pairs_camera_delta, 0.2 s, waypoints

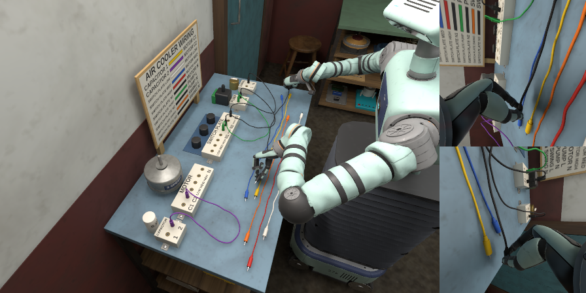R 348 -297 1322, 17 14 98, -97 -13 19, 1, tips 12 29 105, 13 49 106, 6 37 53. L 141 104 959, -21 95 24, 90 28 -33, 1, tips 10 -27 106, 15 -45 106, 5 -38 53. Base. Camera 1581, -2 -68 -74

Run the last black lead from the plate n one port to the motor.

R: position x=+18 y=+4 z=-13 rotation rx=-9.2 ry=+2.2 rz=-1.1 grip=-1 thumb thumb_x=+2 thumb_y=+16 thumb_z=-6 index index_x=+3 index_y=-15 index_z=-6 middle middle_x=+0 middle_y=+0 middle_z=+0 | L: position x=+21 y=-2 z=-8 rotation rx=+4.9 ry=+5.4 rz=-5.5 grip=-1 thumb thumb_x=+4 thumb_y=-19 thumb_z=-7 index index_x=+1 index_y=+14 index_z=-5 middle middle_x=+0 middle_y=+0 middle_z=+0 | base forward=+0 left=+0 turn_left=+0.0
